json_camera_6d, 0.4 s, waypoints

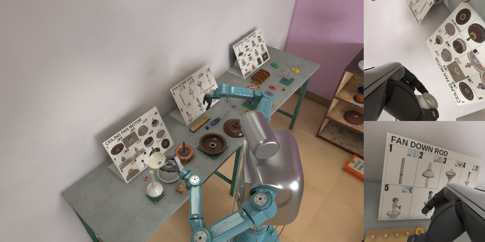R 162 -105 1943, -28 77 57, -25 -63 73, 31, tips 15 15 124, 15 78 126, 6 44 75. L -110 226 1521, -98 1 21, -10 85 -51, 17, tips 15 -24 124, 15 -69 125, 6 -44 63. Base. Camera 1488, -4 -71 -70
{"right": {"position": [0.162, -0.105, 1.943], "rotation": [-0.927, -0.061, -0.369, -0.251, -0.632, 0.733], "gripper": 0.031, "thumb": [0.015, 0.015, 0.124], "index": [0.015, 0.078, 0.126], "middle": [0.006, 0.044, 0.075]}, "left": {"position": [-0.110, 0.226, 1.521], "rotation": [0.188, 0.519, 0.834, -0.098, 0.855, -0.509], "gripper": 0.017, "thumb": [0.015, -0.024, 0.124], "index": [0.015, -0.069, 0.125], "middle": [0.006, -0.044, 0.063]}, "base": [0.000, 0.000, 0.000]}

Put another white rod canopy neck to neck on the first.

{"right": {"position": [0.162, -0.104, 1.943], "rotation": [-0.928, -0.060, -0.369, -0.250, -0.632, 0.733], "gripper": 0.031, "thumb": [0.015, 0.015, 0.124], "index": [0.015, 0.078, 0.126], "middle": [0.006, 0.044, 0.074]}, "left": {"position": [-0.157, 0.258, 1.510], "rotation": [-0.124, 0.677, 0.725, -0.117, 0.716, -0.689], "gripper": 0.002, "thumb": [0.018, -0.042, 0.119], "index": [0.018, -0.052, 0.120], "middle": [0.006, -0.045, 0.062]}, "base": [0.000, 0.000, 0.000]}
